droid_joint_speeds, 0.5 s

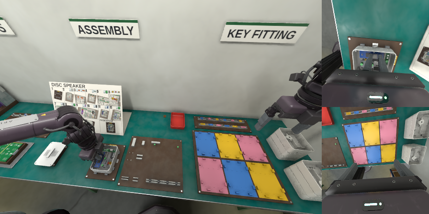R joints -11 132 16 114 -72 38 130, 413 -356 305, 0 0 -100, 0 -100 0, 110. L joints 98 78 -122 119 -68 -10 40, 354 339 45, 0 0 -100, 100 2 0, 16. Torso joints 739. Base. Camera 135 9 646, 70 8 -71, 11 -99 0

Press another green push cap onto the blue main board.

[0.00, 0.00, 0.00, 0.00, 0.00, 0.00, 0.00, 0.00, 0.07, 0.00, 0.08, 0.07, -0.13, 0.06, 0.04, 0.83, 0.000, 0.000, 0.000, 0.000]
